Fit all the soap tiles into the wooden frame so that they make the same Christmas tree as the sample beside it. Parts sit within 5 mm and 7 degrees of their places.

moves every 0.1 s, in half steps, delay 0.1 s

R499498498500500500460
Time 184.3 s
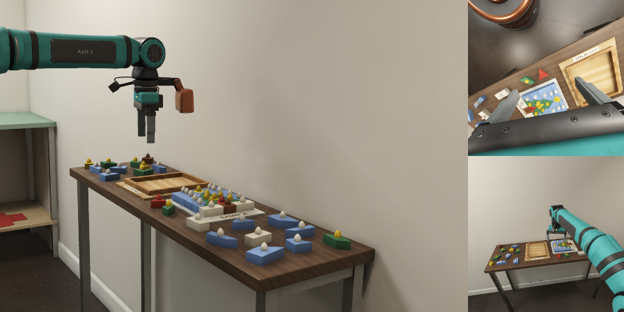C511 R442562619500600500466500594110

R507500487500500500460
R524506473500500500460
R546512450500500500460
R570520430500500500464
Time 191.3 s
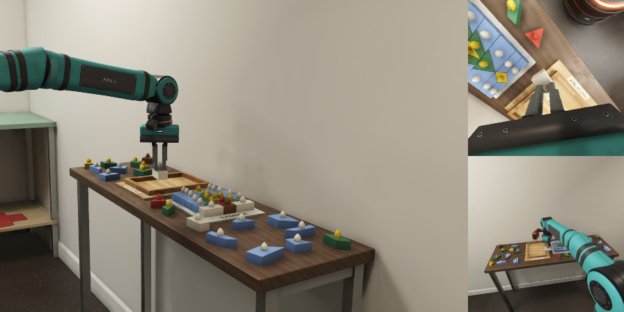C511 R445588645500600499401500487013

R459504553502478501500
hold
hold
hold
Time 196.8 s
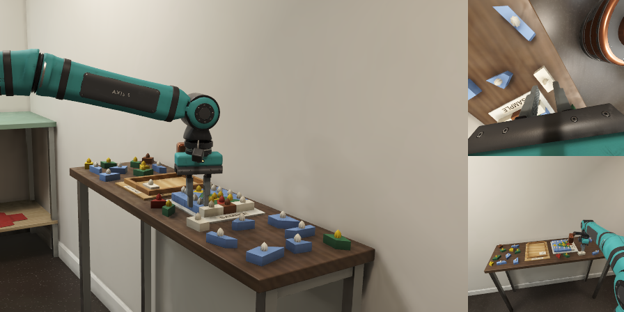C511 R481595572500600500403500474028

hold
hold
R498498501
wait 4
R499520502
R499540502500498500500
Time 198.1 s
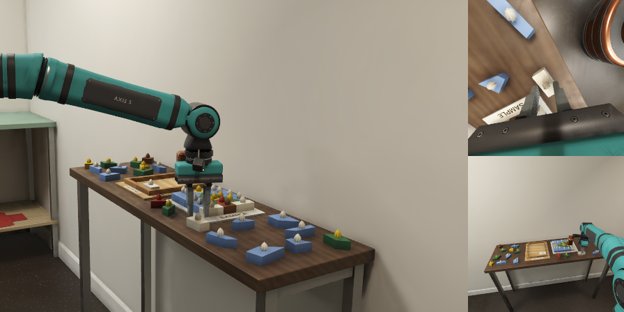C511 R481602573500600500404500473028

R498506499
R498500499500500500479
hold
hold
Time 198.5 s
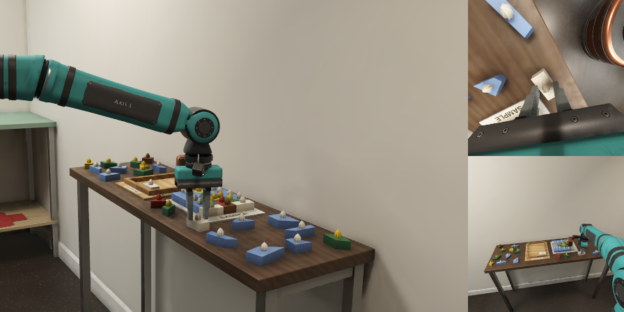C511 R480604573500600500404500473014

hold
R498494499
R498480499
R497460503
R489438520
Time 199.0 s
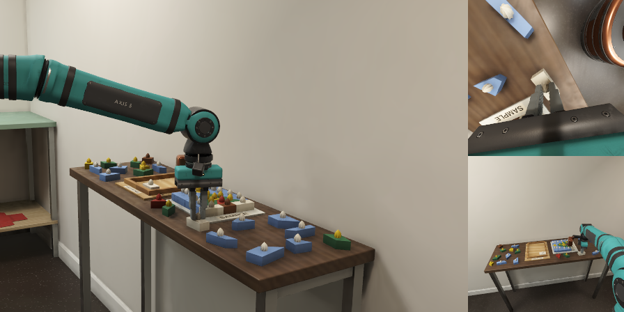C511 R481602573500600500404500473013

R475424541500502500500
R460424574
R444434601
R432452625502502501500
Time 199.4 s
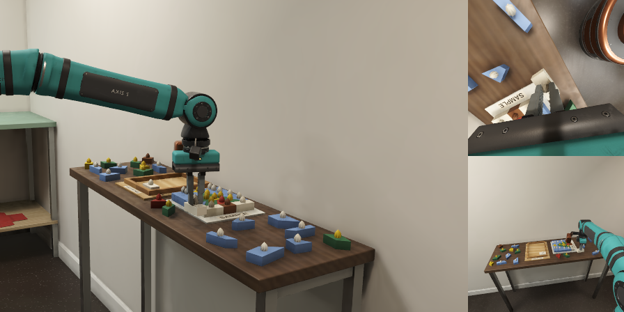C511 R477592580500600499403500474013

R424468637502502501500
R421480642
R420486644502502501500
R420490644502504501500
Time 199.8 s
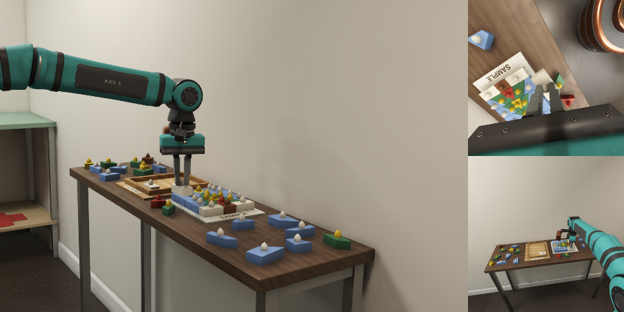C511 R466587600500600499403500475013

R420492646
R420496646
R421500649502502501500
R421504649502502501500
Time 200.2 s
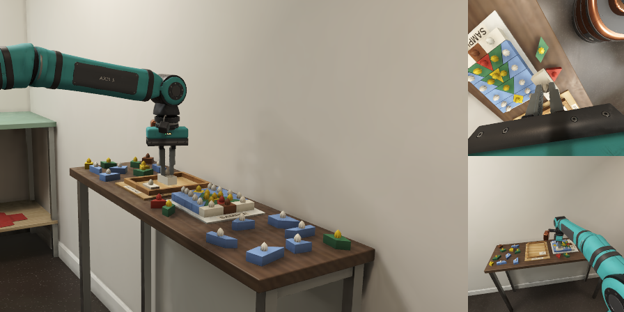C511 R453586623500600500403500476013

R421504649502504501500
R420506646
R422508647
R423510641500502500500
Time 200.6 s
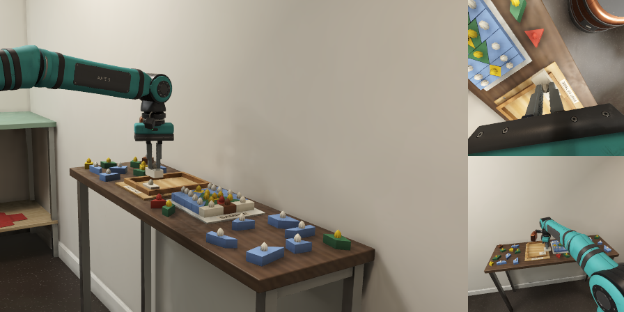C511 R441587646500600500402500478013

R427510634
R437508614502502501500
R449506590502502501500
R469502556
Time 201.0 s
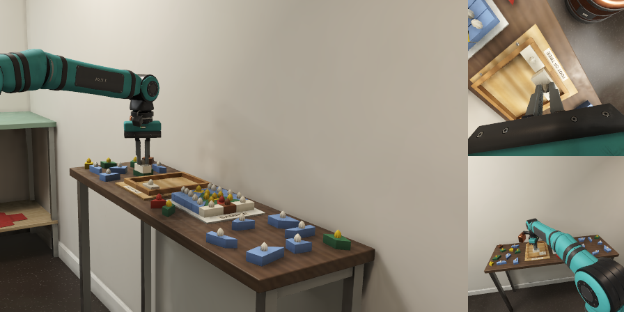C511 R430589666501600499402500479013

hold
hold
hold
hold
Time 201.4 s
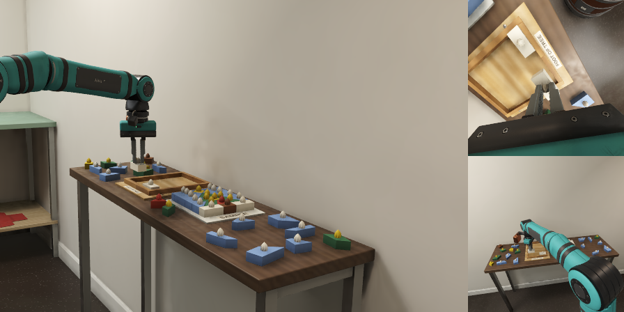C511 R428589672500600500402500480013

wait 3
R499496496
hold
hold
R499516496
R497534495
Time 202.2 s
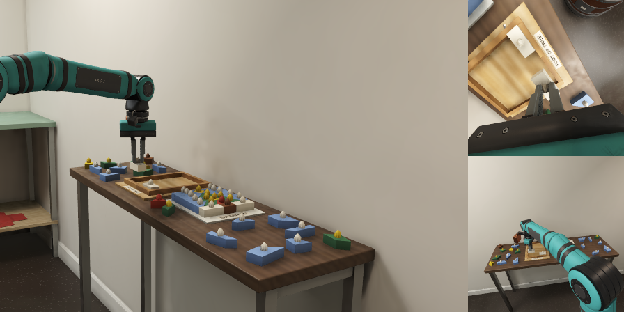C511 R428590671500600500402500480013

R497548495
R497550497
R496544499
R496538499
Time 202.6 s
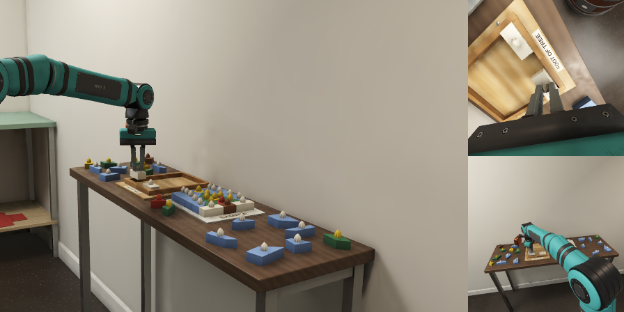C511 R427598671500600500402500480013

R494526498
R492516498
hold
hold
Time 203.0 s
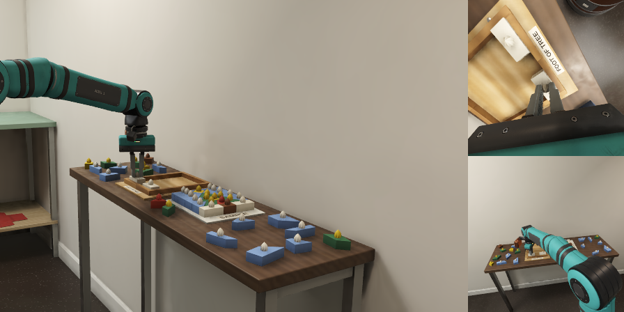C511 R427601671501600500402501480013

hold
R497496497499500502500
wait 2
R497496497499500502510
R497496497499500502508
hold
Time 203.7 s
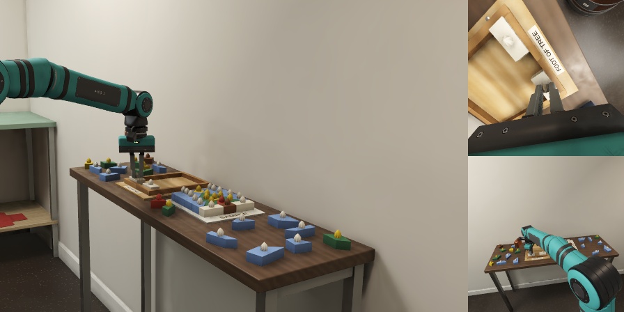C511 R427602672500600500402500480013

hold
hold
hold
R501494498
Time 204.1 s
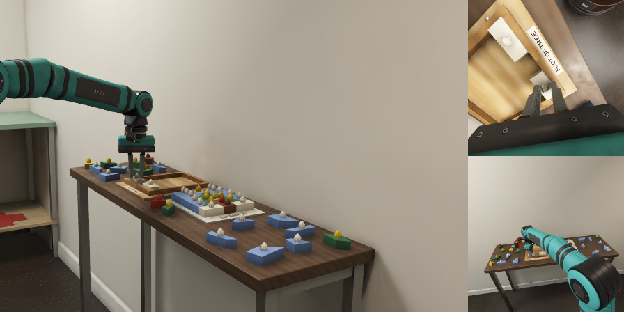C511 R426601671500600500402500480021

R501476498
R502458501500498500500
R500452516498488499500
R499456541494474498507
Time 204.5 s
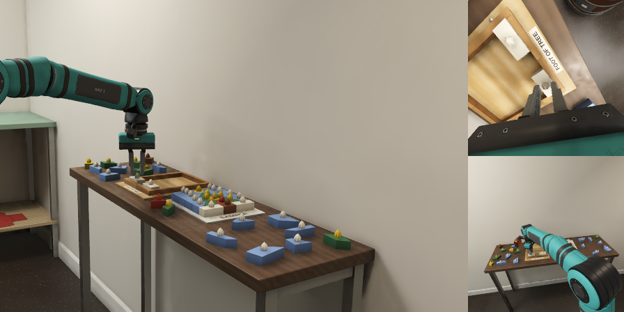C511 R427598672500600500402500479021

R496468578491456496500
R496476609487440494500
R494480633486426492500
R493484645484420490500
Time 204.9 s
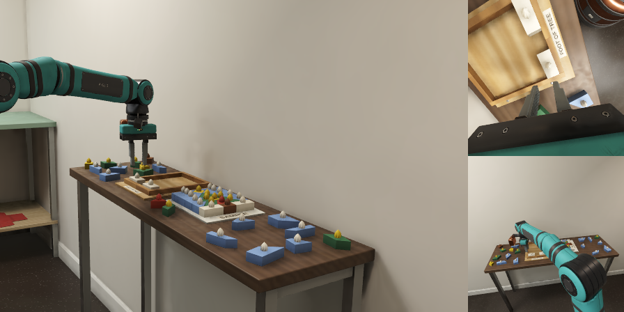C511 R426593686503600494412500452028

R493488653485416488500
R492490655485414486500
R492492655488414484500
R492494655491412481500
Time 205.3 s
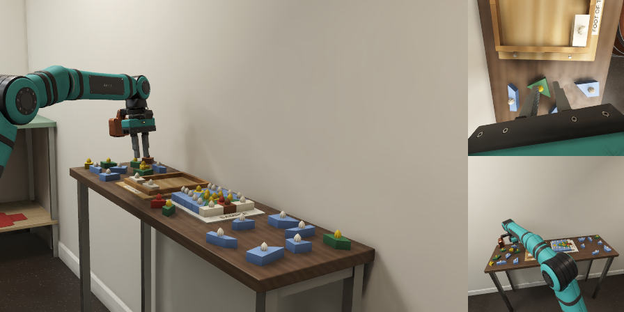C511 R425591711514598490442500418028

R494498656493412480500
R494500656495412480500
R493504658497414479500
R494506656499414479500
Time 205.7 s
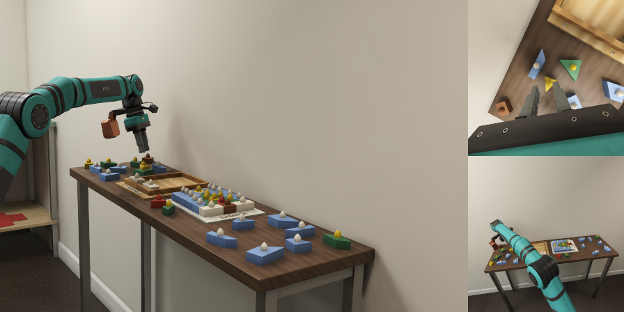C511 R424592735527596496486500401028

R493508651502416478500
R493508643504420478500
R494508623505432483500
R495504596506446487500
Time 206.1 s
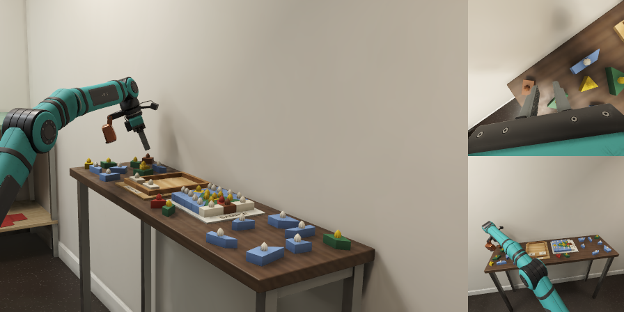C511 R423594758536593511529500404028

R499502560504466491500
hold
R497496510
hold
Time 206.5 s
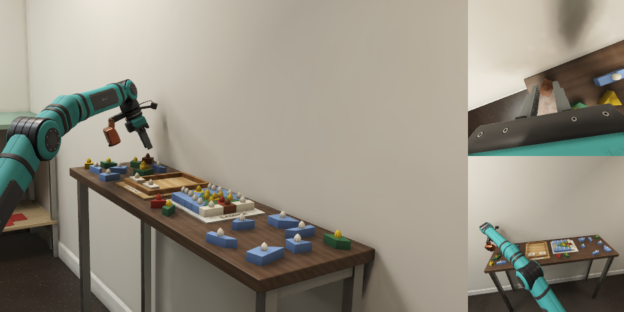C511 R423594766538591518543500410028

hold
hold
R499518498
R499538498
R498548499
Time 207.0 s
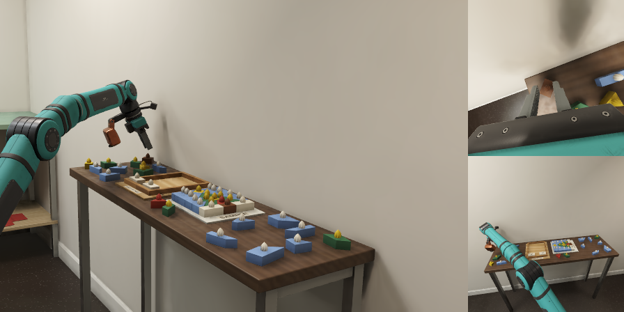C511 R423597766538591518543500410028

R499542498
R497526497501500498500
hold
hold
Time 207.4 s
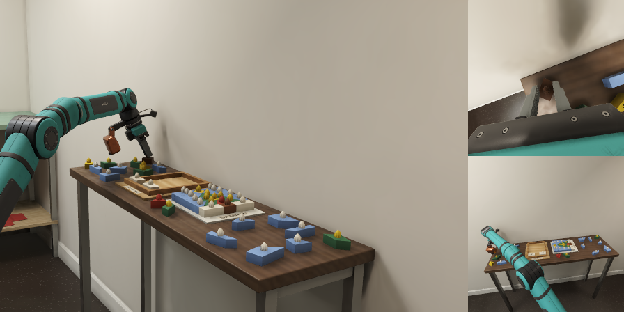C511 R423603766538591518543500410028

R499498498
hold
R501496498500500500479
hold
R499496498
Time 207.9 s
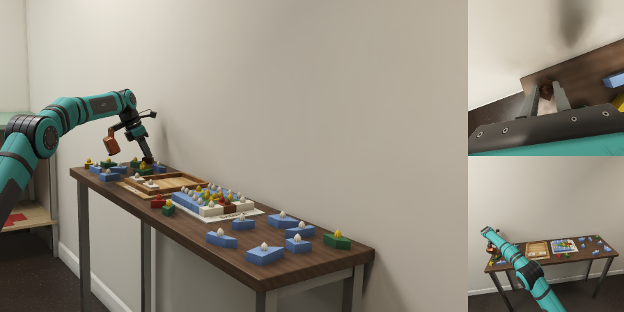C511 R423603766538591518543500410016

hold
R499486498
R499470498
R500448485500504500500
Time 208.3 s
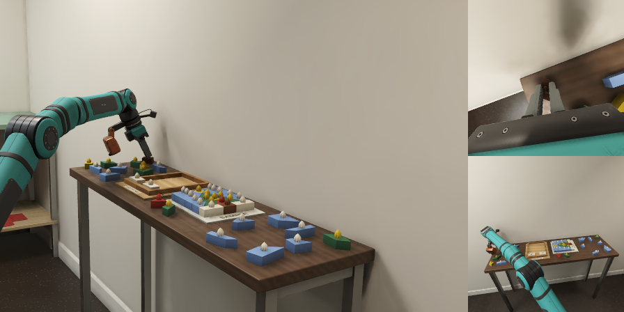C511 R423602766538591518543500410013

R501430465500508500500
R505420435500514500500
R510424401502522501500
R512440375500528500500
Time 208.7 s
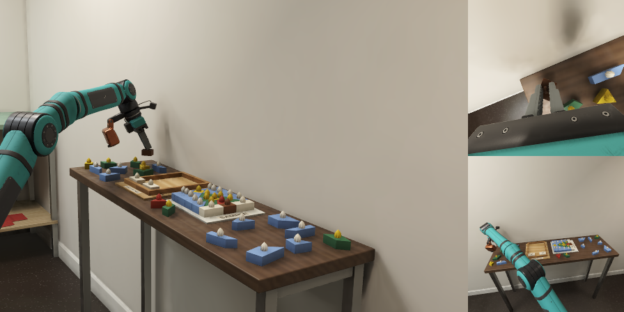C511 R423591759539591516537500407013

R515458357500532500500
R516474347500534500500
R515484343500536500500
R513488340500536500500
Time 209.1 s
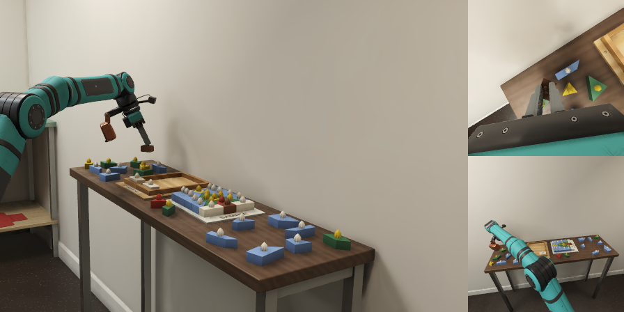C511 R426586736542591509520501402013

R514490338500538500500
R516494339499536502500
R516496339499536502500
R515498341498536501500
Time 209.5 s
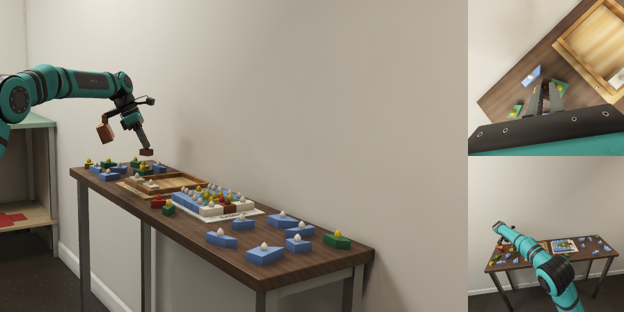C511 R429586712542591501501501400013

R515500341498538499500
R513502340498538499500
R513504340500536500500
R515506343500536500500
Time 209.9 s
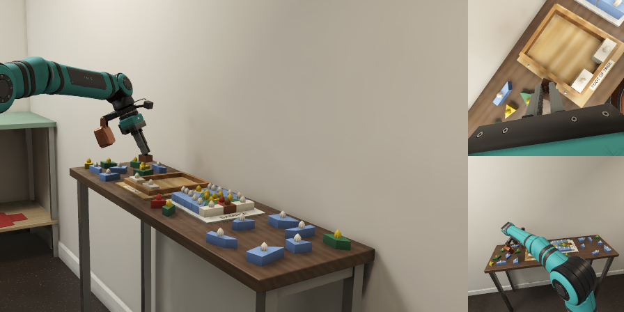C511 R432586688542591492481500402013

R513508348500534500500
R513508365499532502500
R509506389499526502500
R507504419500518500500
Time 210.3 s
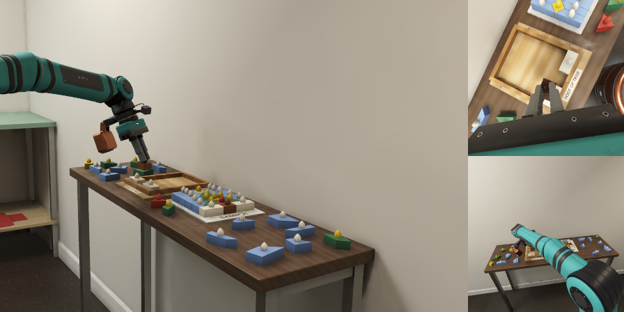C511 R434588666539591486465501406013

R502502453498510499500
hold
hold
R499496496500502500500
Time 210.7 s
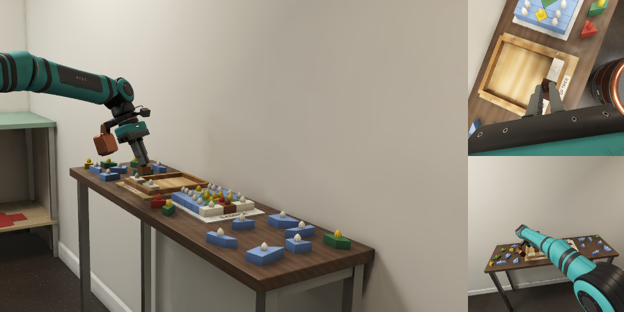C511 R435589661539591483461500408013

hold
hold
hold
R500508500495500497500
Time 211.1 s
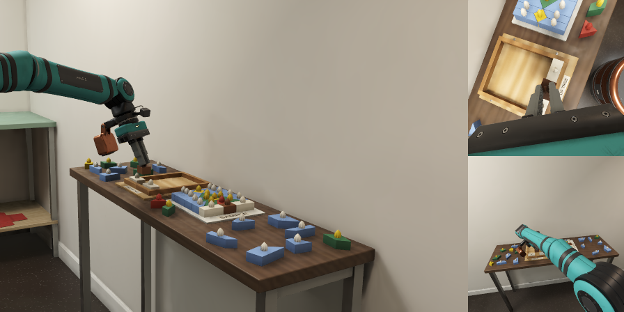C511 R435588660539591483460500408013

R499520502487498493500
R499528504484498490500
R499528504486498490500
R498522499
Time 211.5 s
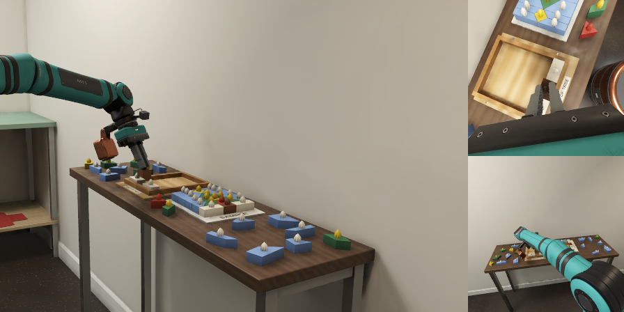C511 R435592661543588477461495408013

R498516499
R498510499
R498506501
R498510499505500503500
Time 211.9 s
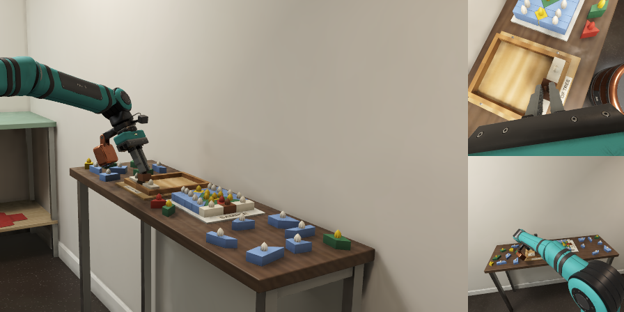C511 R435595661544587476461495408013

R499514496511500507500
R500522494514500510500
R500526492514500508500
R498522493511500507500
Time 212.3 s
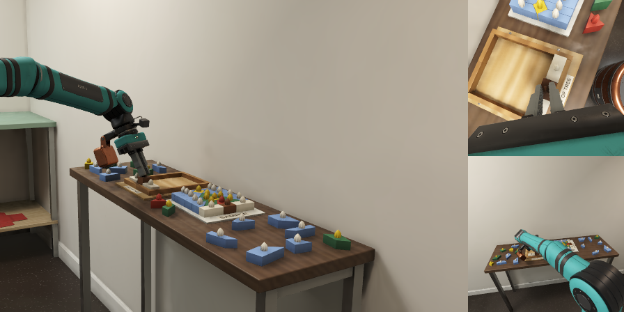C511 R435598661540590481461498408013

R497514495
R497506495
R497502497502500501500
hold
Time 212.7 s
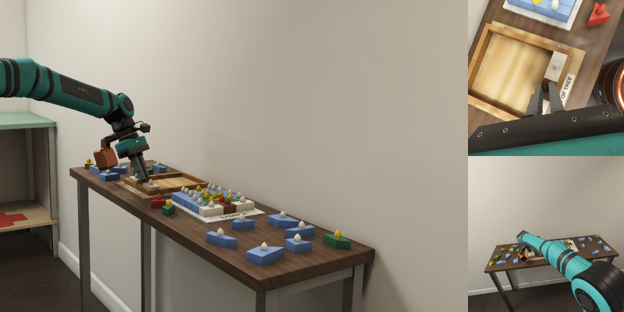C511 R435601661539591483461500408013

hold
R499496498
hold
R499496498500502500510
R499496498500500500508
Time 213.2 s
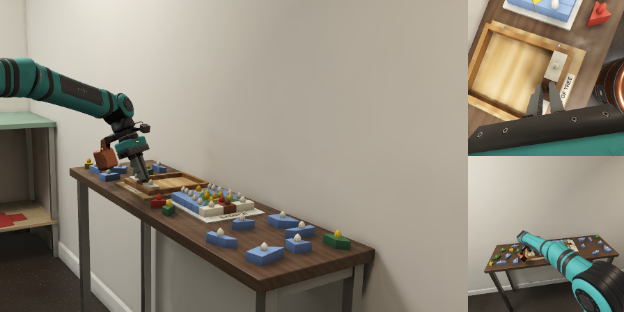C511 R434601661539591484461500408021

hold
R499498498500500500500
R499494498
R501482498
R501468498
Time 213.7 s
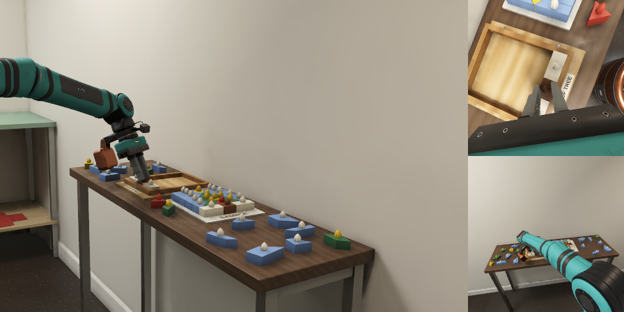C511 R434600661539591484461500408021

R501464496
R500468492500500500507
R506478477503496505500
R514484454505494512500
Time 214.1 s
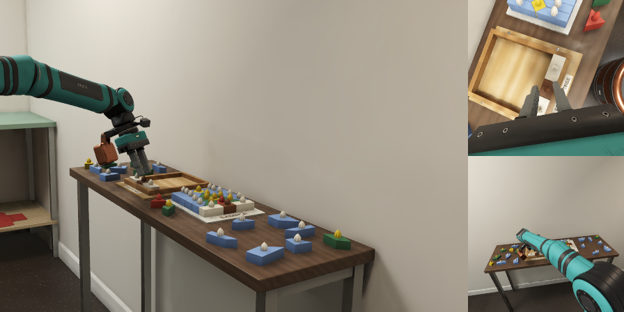C511 R435596660538591484461500408028

R528486418509488521500
R538486388511484530500
R547488363512480534500
R550492352513480538500
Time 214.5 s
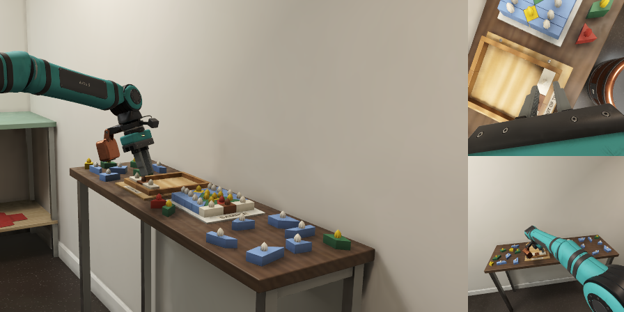C511 R440594646527596491468500405028

R550498350513480538500
R549502356511480538500
R541504376508482533500
R532504401505486526500
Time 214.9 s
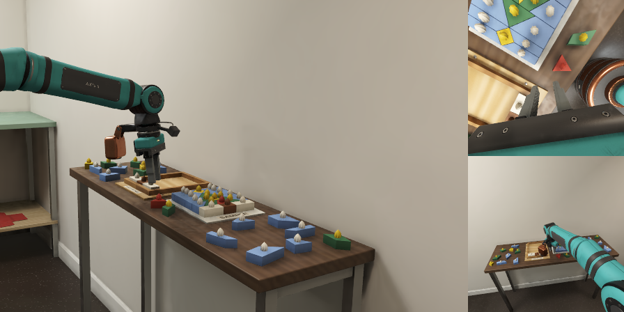C511 R448594624507600499479500402028

R519502437
R509500465502496509500
hold
hold
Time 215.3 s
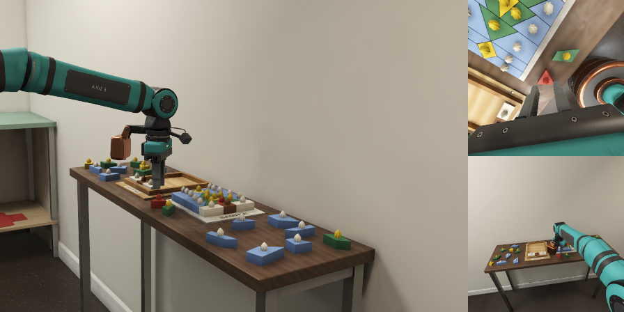C511 R451595616500600500482500402028

hold
hold
R498522499
R498544501499498498500
R498552501
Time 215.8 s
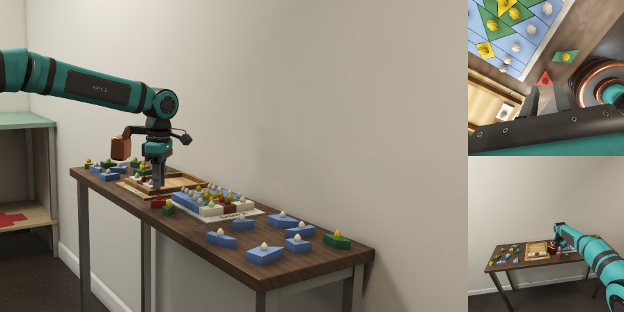C511 R451597616500600500483500402028

R498544499
R498526499
R499514498
hold
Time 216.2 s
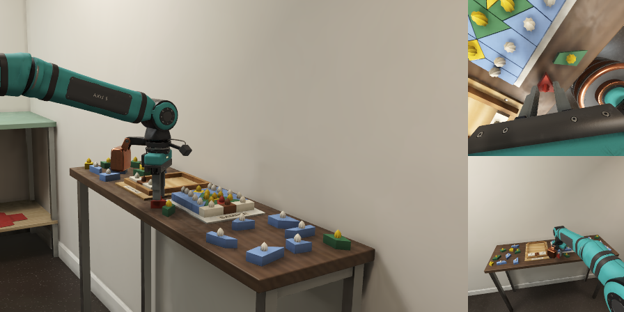C511 R451603616500600500483500401028

R501500498500500500479
hold
hold
hold
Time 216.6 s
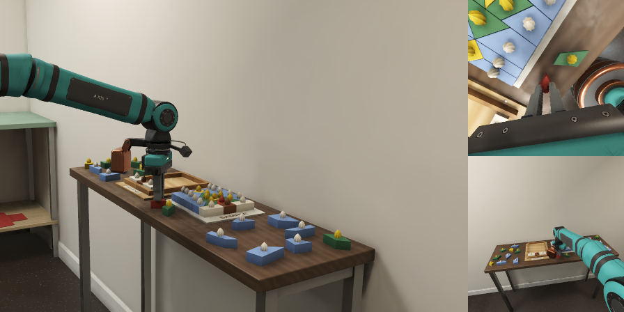C511 R451604616500600499483499401014

R499494498
R499478498
R498460499500504500500
R496438507500516500500
R493426517500536500500
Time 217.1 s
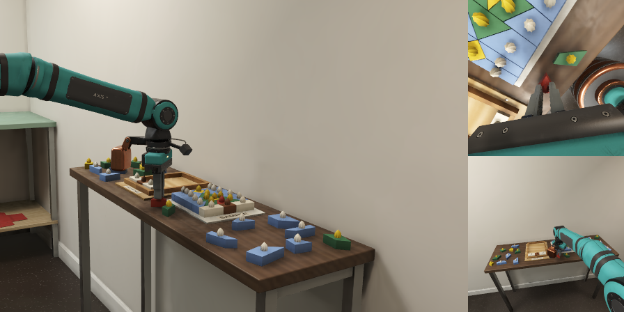C511 R451601616500600499482500402014

R491428533500562500500
R488438544500584500500
R488458553502602499500
R487474559502612499500
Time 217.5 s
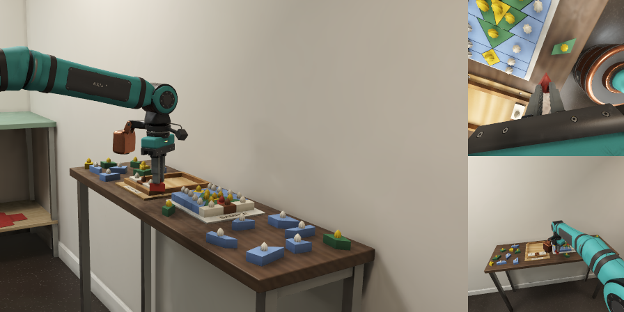C511 R450590621500600499451499413014

R484484560502618499500
R486490562502620501500
R485492564502620501500
R485494564501620498500
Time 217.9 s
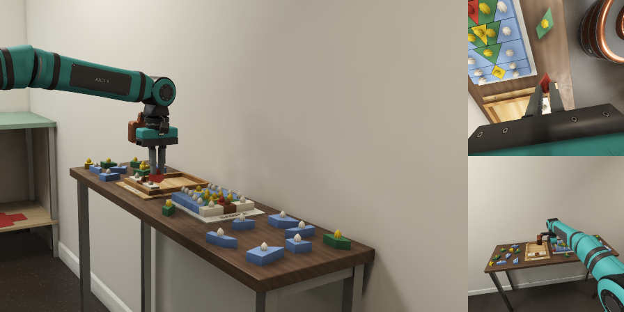C511 R448588631500600499409500458014

R485494564501620498500
R483498564501622498500
R486498562502622499500
R484498562502622499500
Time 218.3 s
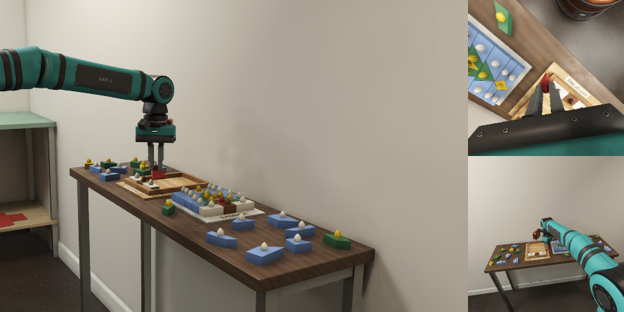C511 R445588641500600499402501521014

R486500562502622501500
R486500562500620500500
R485502564500620500500
R486502562501620498500
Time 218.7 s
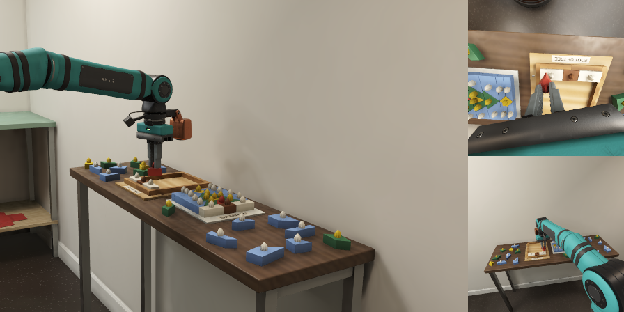C511 R443588651500600499435500576014

R484502562501618498500
R485502558502610499500
R487502548502594501500
R490502539502574501500
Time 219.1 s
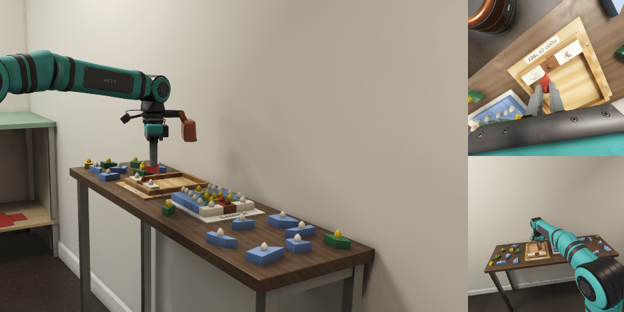C511 R441589661501600500492500600014

R494498523500548500500
R497498512500526500500
hold
hold
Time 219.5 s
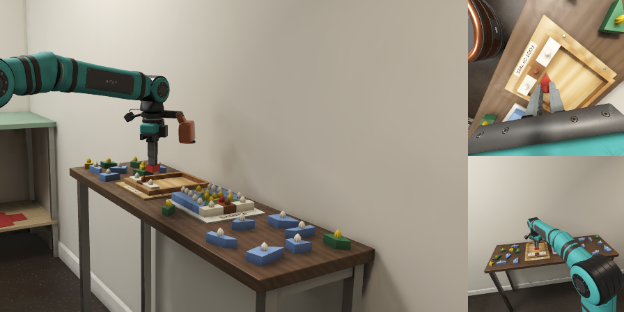C511 R440589665500600500518500598014

hold
R499496498
R499500498
R499516498500502500500
R499534498502502501500
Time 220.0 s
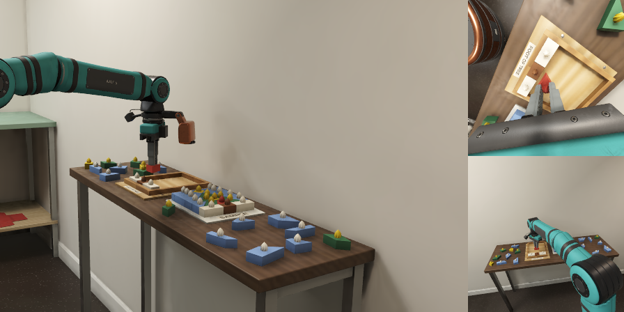C511 R440589665500600500519500598014

R499546498
R499548498
R497544497
R495538497
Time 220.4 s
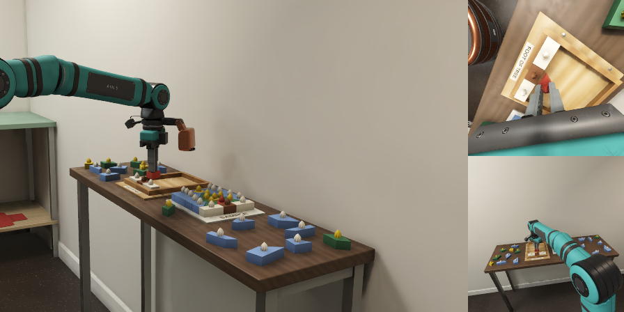C511 R440597665500600500520500598014

R495526495
R493516494
hold
hold
